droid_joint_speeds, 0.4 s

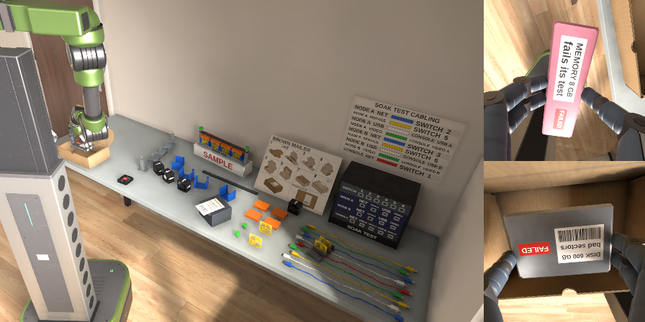R joints -31 9 76 21 -50 139, 504 59 85, 8 -4 -100, -47 -88 0, 105, tips 0 -64 146, 12 58 147, -12 58 147. L joints -1 -26 124 33 -74 124, 333 160 172, 0 0 -100, 57 -82 0, 37, tips 0 27 145, 12 -26 146, -12 -27 146. Torso joints 797. Base. Camera -1236 -741 1143, 84 -6 -54, -2 -100 7

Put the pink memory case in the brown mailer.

[0.00, 0.11, -0.48, 0.16, 0.33, -0.22, 0.28, 0.000, -0.002, 0.000, 0.000, 0.003, 0.000, 0.000, 0.004, 0.000, 0.00, 0.00, 0.00, 0.00, 0.00, 0.00, 0.82, 0.000, 0.000, 0.000, 0.000, 0.000, 0.000, 0.000, 0.000, 0.000, 0.000, 0.000, 0.000, 0.000]
